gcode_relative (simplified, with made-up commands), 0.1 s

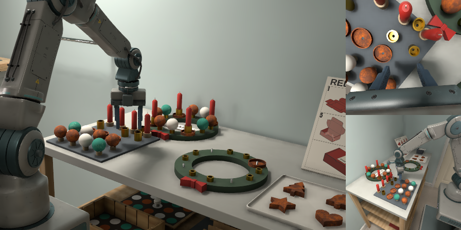R 539 73 73, 2 0 -100, 61 -80 1, 61. Base. Camera -449 -787 491, 79 55 -28, 58 -82 3

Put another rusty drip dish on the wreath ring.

G91 G1 X-2.9 Y16.7 Z-6.7
